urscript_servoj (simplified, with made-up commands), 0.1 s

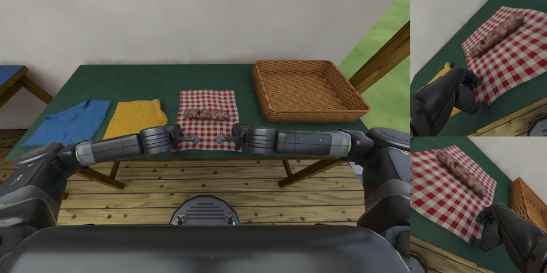R joints 66 47 -88 134 27 -88 88, 384 -130 821, 0 1 -100, 100 0 0, 43, tips 15 18 124, 21 76 125, 4 76 125, -13 77 122, -27 78 109. L joints 53 41 -74 133 23 -95 79, 382 114 821, -1 0 -100, -100 0 1, 43, tips 15 -18 125, 21 -76 125, 4 -76 125, -12 -77 122, -27 -79 109. Torso joints 257. Base. Head 0 54. Camera 99 0 1331, 52 0 -85, 0 -100 0
right: servoj([1.1595, 0.8123, -1.5309, 2.3328, 0.4686, -1.5344, 1.5283])
right: rq_move(140)
right: set_thumb([0.015, 0.018, 0.124])
right: set_index([0.021, 0.076, 0.125])
right: set_middle([0.004, 0.076, 0.125])
right: set_ring([-0.013, 0.077, 0.122])
right: set_little([-0.027, 0.078, 0.109])
left: servoj([0.9328, 0.7227, -1.2839, 2.3188, 0.4055, -1.6596, 1.3769])
left: rq_move(141)
left: set_thumb([0.015, -0.018, 0.125])
left: set_index([0.021, -0.076, 0.125])
left: set_middle([0.004, -0.076, 0.125])
left: set_ring([-0.012, -0.077, 0.122])
left: set_little([-0.027, -0.079, 0.109])
set_torso([0.257])
set_base([0.000, 0.000, 0.0000])
set_head([-0.0011, 0.9493])

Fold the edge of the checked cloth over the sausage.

right: servoj([1.1512, 0.8062, -1.5390, 2.3252, 0.4545, -1.5371, 1.5279])
right: set_thumb([0.015, 0.017, 0.125])
right: set_index([0.021, 0.075, 0.125])
right: set_middle([0.004, 0.077, 0.125])
left: servoj([0.9244, 0.7226, -1.2901, 2.3096, 0.3930, -1.6481, 1.3769])
left: rq_move(142)
left: set_thumb([0.015, -0.018, 0.124])
left: set_middle([0.004, -0.076, 0.126])
set_base([0.000, 0.000, 0.0001])
